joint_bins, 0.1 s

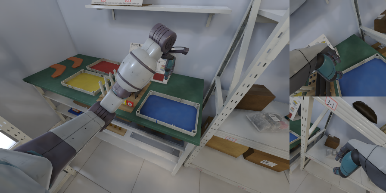R joints 35 81 19 118 78 -84 25, 589 -512 368, 2 1 -100, 100 0 2, 28, tips 21 34 153, 30 82 155, 6 82 155. L joints 76 20 -26 105 24 -107 30, 797 132 247, 0 0 -100, -100 0 0, 34, tips 22 -31 154, 34 -85 155, 9 -85 155. Torso joints 451. Base. Head 23 42. Camera 208 33 594, 69 29 -67, 39 -92 0

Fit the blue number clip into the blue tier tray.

128 128 128 128 128 128 128 60 128 128 128 128 128 128 128 128 128 121 134 133 133 131 131 125 73 128 128 128 128 128 128 128 128 128 128 128 128 128 128 128
